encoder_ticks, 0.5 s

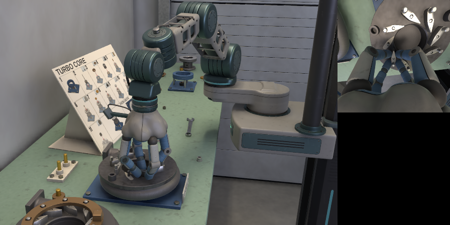R joints -1 -73 47 64 1 69 -143, 371 478 86, 0 0 -100, -81 -59 0, 21, tips 0 -20 157, 19 0 157, 0 20 157, -21 0 157. Torso joints 574. Base. Camera 160 1299 555, 17 -92 -35, -98 -19 1
2042,1221,2585,2774,2054,2832,416,21,0,-20,157,19,0,157,0,20,157,-21,0,157,574,0,0,2048

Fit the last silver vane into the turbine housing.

2134,1145,2500,2838,2056,2853,386,24,0,-22,157,21,0,157,0,21,157,-22,0,158,572,0,0,2048
